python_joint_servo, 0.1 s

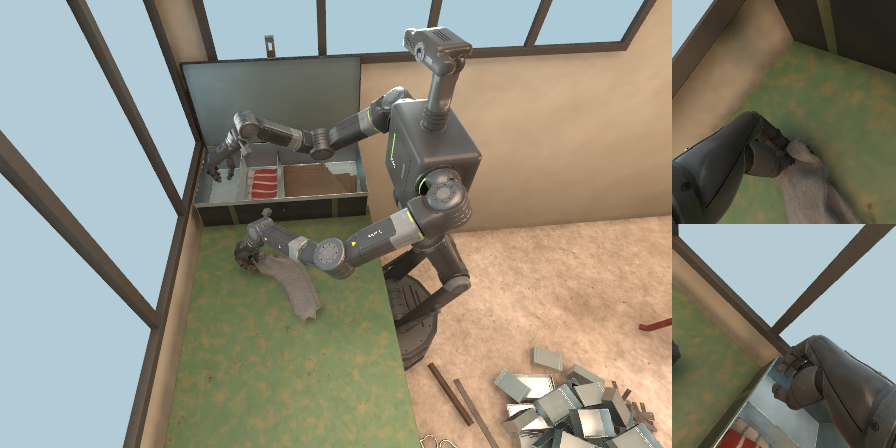R joints 51 16 -17 82 23 -85 8, 631 -210 1064, 7 1 -100, 99 14 7, 17, tips 15 31 124, 21 63 125, 4 63 125, -13 63 122, -27 65 110. L joints 61 5 -83 52 47 -53 38, 572 -8 827, -16 5 -99, -94 30 17, 0, tips 16 -38 125, 22 -53 126, 4 -50 127, -13 -47 122, -27 -49 110. Torso joints 394. Base. Camera 392 777 1933, -10 -63 -77, -99 16 0
right.servo_j([0.884, 0.281, -0.305, 1.424, 0.405, -1.488, 0.132])
right.gripper.move(0.017)
right.move_thumb(0.015, 0.031, 0.124)
right.move_index(0.021, 0.063, 0.125)
right.move_middle(0.004, 0.063, 0.125)
right.move_ring(-0.013, 0.063, 0.122)
right.move_little(-0.027, 0.065, 0.110)
left.servo_j([1.072, 0.092, -1.449, 0.911, 0.828, -0.929, 0.669])
left.gripper.move(0.000)
left.move_thumb(0.016, -0.038, 0.125)
left.move_index(0.022, -0.053, 0.126)
left.move_middle(0.004, -0.050, 0.127)
left.move_ring(-0.013, -0.047, 0.122)
left.move_little(-0.027, -0.049, 0.110)
torso.move(0.394)
base.move(0.000, 0.000, 0.000)

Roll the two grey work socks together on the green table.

right.move_middle(0.004, 0.064, 0.125)
right.move_little(-0.027, 0.066, 0.110)
left.servo_j([1.048, 0.183, -1.461, 1.096, 0.678, -0.896, 0.824])
left.move_thumb(0.020, -0.080, 0.102)
left.move_index(0.018, -0.029, 0.115)
left.move_middle(0.005, -0.036, 0.119)
left.move_ring(-0.013, -0.048, 0.122)
